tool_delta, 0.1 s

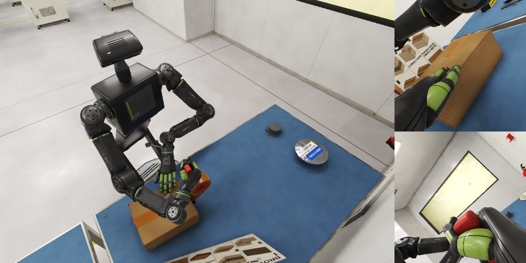R -73 737 497, -31 -5 95, 92 -26 29, 0, tips 51 66 95, 19 34 75, 5 33 75, -8 29 75, -19 28 74. L -195 979 539, -1 98 -19, -1 19 98, 29, tips 55 -104 74, 28 -142 98, 6 -154 101, -17 -145 98, -40 -123 85. Base. Camera 1851, -2 75 66, 100 3 0

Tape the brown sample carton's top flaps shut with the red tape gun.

R503495498499499503500t498510493i500500498m500500497r500499497l502499496 L500503506495500499485t500500500i499502502m499511511r500501502l500500500 B500500500
